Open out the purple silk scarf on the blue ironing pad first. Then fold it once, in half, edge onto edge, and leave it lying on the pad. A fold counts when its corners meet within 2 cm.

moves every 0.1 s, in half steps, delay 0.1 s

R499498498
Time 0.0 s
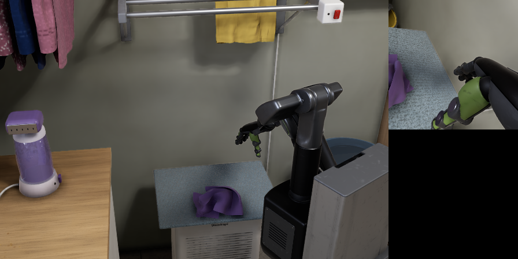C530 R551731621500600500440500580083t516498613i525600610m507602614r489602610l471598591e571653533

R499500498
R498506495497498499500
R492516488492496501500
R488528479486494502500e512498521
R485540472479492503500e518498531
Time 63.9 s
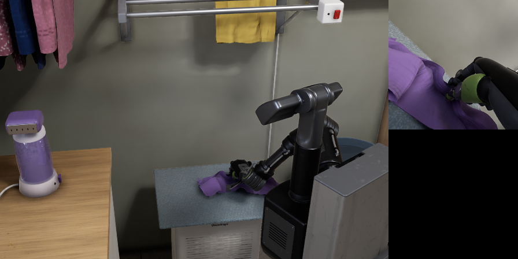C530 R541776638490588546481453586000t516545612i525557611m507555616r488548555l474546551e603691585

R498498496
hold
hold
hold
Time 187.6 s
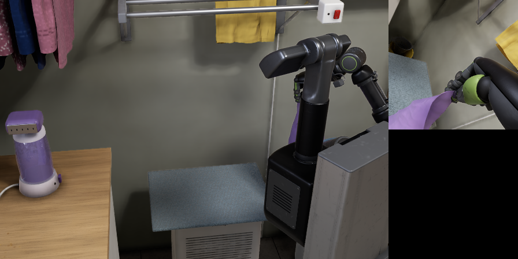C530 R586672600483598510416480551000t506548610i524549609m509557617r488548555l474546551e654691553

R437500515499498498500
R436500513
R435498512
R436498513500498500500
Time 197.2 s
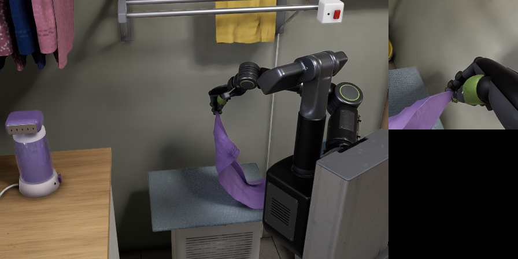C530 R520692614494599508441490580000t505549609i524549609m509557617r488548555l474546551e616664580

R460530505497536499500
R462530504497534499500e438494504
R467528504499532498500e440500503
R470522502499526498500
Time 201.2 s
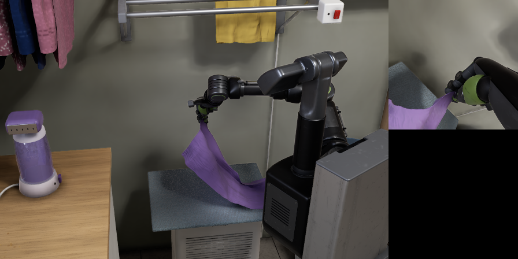C530 R509701616498600507474493596000t505549609i524548608m509557617r488548555l474546551e596661581

R501524497e500524500
R499540498e500540500
R499544498e497544499
R499536498e499540498
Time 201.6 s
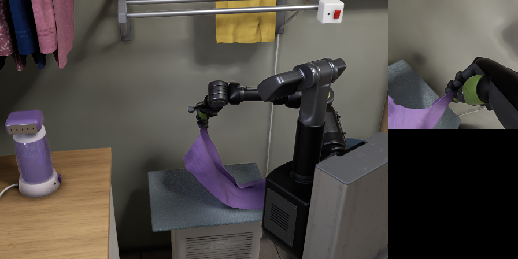C530 R509707616498600506474493596000t505549609i524548608m509557617r488548555l474546551e596665581

R499520498e500526500
hold
hold
hold
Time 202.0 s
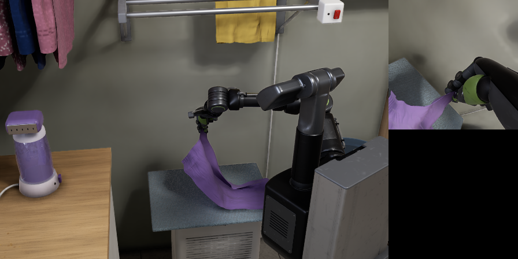C530 R509711616498600507474493596000t505549609i524548608m509557617r488548555l474546551e596671581

hold
hold
hold
hold
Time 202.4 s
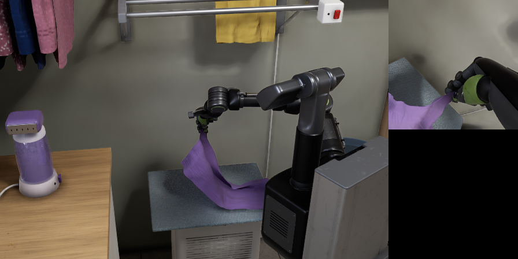C530 R509711616498600507474493596000t505549609i524548608m509557617r488548555l474546551e596671581

hold
hold
hold
hold
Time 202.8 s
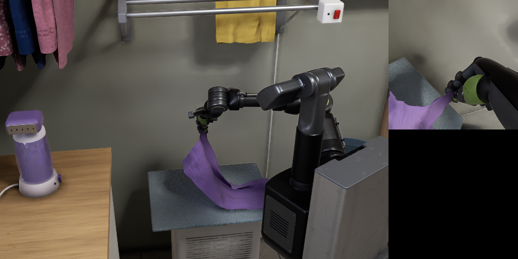C530 R509711616498600507474493596000t505549609i524548608m509557617r488548555l474546551e596671581

hold
R486502502502498499500
R472506506502494499500
R459512507503492501500
R458516508503490501500
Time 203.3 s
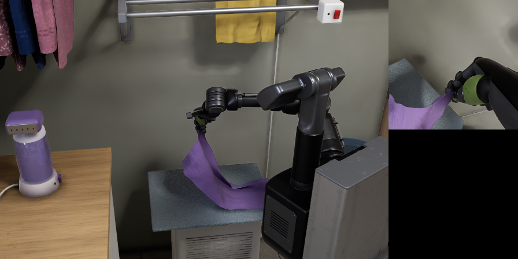C530 R506711617498600507472493596000t505549609i524548608m509557617r488548555l474546551e594671581

R458522510503490503500
R462526508505490502500
R466530507505490502500
R468532506505490502500
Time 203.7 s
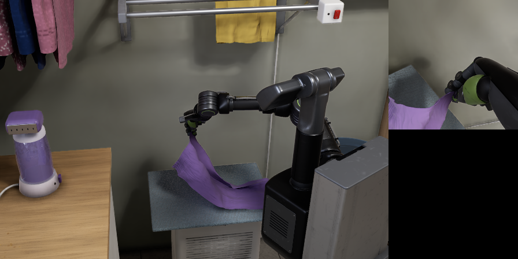C530 R498716619497600509465491593000t505549609i524548608m509557617r488548555l474546551e588673581

R470534507503490503500t517534480
R470534507503488503500e483524506
R472532506503490503500
R476526504505492502500
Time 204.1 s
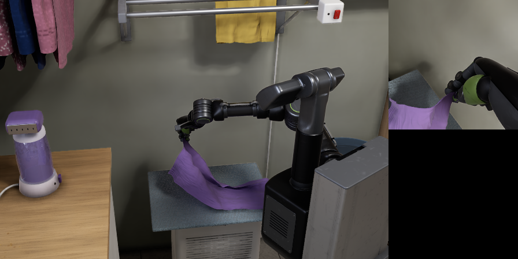C530 R492723621495599511459488590000t504549609i524548608m509557617r488548555l474546551e584676581

R486516502
Ri498491495
R499498498
hold
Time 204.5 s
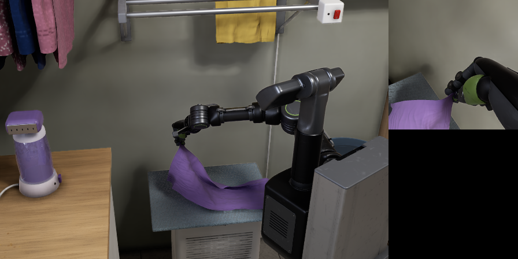C530 R488727622494599513455486588000t504549609i524547608m509557617r488548555l474546551e581679581

R499496498500498500500
hold
hold
R501498497
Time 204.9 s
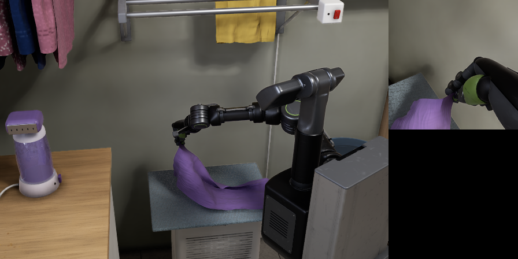C530 R488727622494599513455486588000t504549609i523548608m509557617r488548555l474546551e581678581

hold
hold
hold
hold
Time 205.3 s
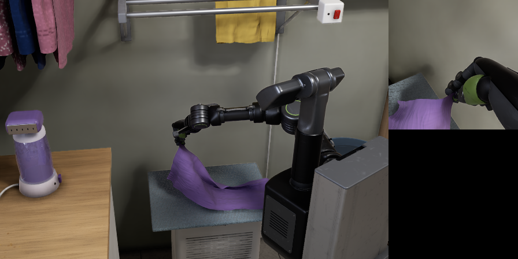C530 R488727622494599513455486588000t504549609i523548608m509557617r488548555l474546551e581678581

hold
hold
hold
hold
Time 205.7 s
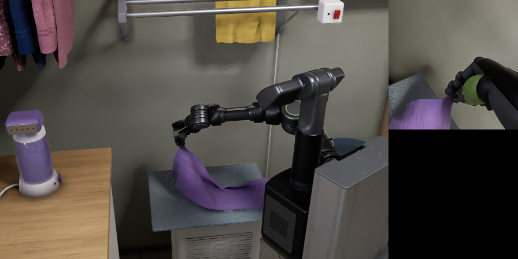C530 R488727622494599513455486588000t504549609i523548608m509557617r488548555l474546551e581678581

hold
hold
hold
hold
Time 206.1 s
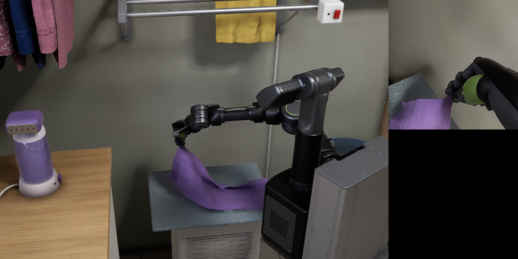C530 R488727622494599513455486588000t504549609i523548608m509557617r488548555l474546551e581678581

hold
hold
hold
hold
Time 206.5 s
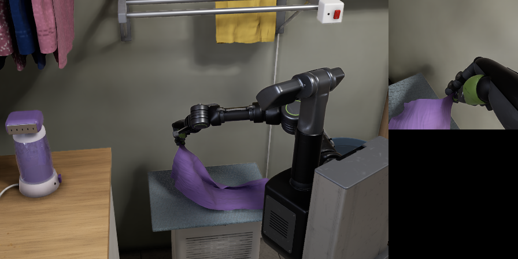C530 R488727622494599513455486588000t504549609i523548608m509557617r488548555l474546551e581678581

hold
hold
hold
hold
